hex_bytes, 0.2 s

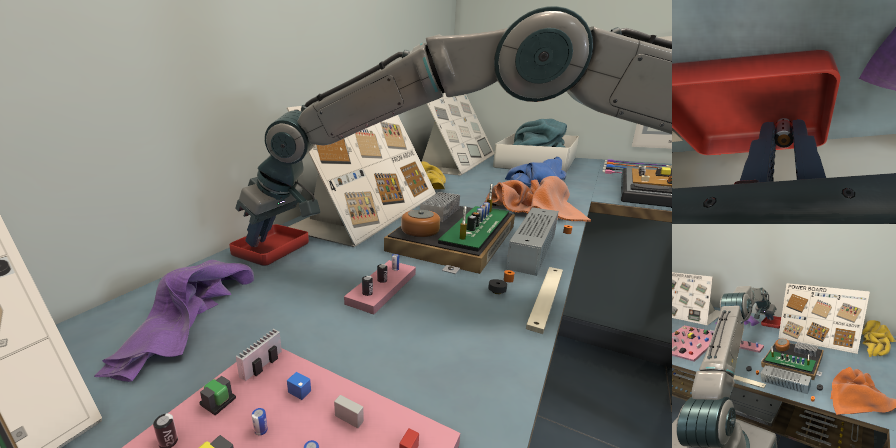R -164 271 680, -41 87 28, -58 -1 -81, 15. Base. Camera 1105, -1 35 94, 100 4 0

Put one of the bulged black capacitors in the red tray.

81F7FC83C800800800E8B800800800
